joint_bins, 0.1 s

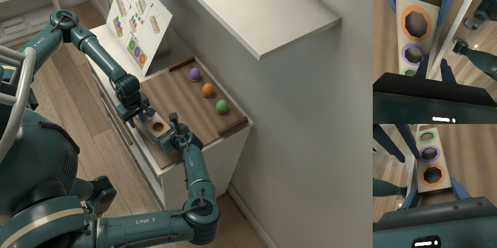R joints 81 23 -112 86 -43 31 -74, 445 60 34, -11 76 -64, 99 16 2, 72. L joints 86 42 -103 118 -101 77 -3, 379 140 58, 2 0 -100, -99 -17 -1, 30. Torso joints 378. Base. Camera 205 -461 984, 30 45 -84, 85 -52 2

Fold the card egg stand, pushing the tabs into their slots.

128 127 128 127 128 129 129 203 128 128 128 128 128 128 128 70 128 128 128 128
